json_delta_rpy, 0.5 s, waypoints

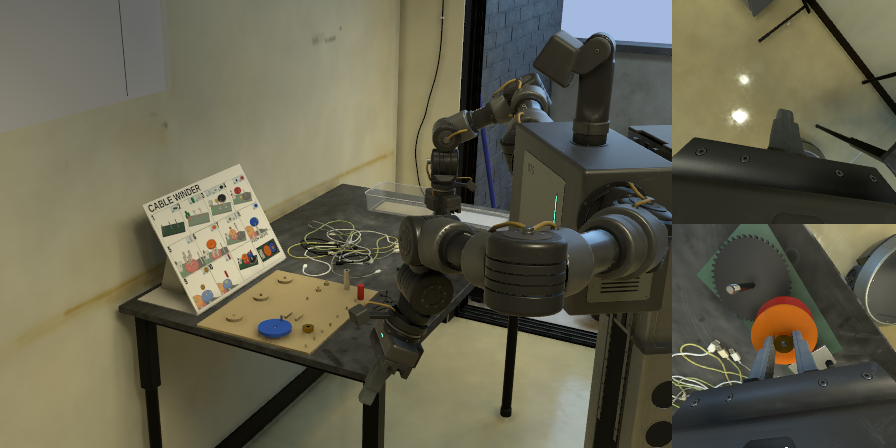R 141 -707 93, 0 0 -100, -37 93 0, 25. L 507 290 202, 42 0 -91, 0 -100 0, 0. Base. Camera 699 1454 925, -11 -93 -34, -99 12 0

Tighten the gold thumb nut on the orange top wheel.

{"right": {"position": {"x": 0.7, "y": 0.0, "z": 0.6}, "rotation": {"roll": -0.1, "pitch": 0.1, "yaw": -53.3}, "grip": 0.00}, "left": {"position": {"x": 0.1, "y": 0.2, "z": 0.0}, "rotation": {"roll": 0.1, "pitch": 0.0, "yaw": 0.0}}}
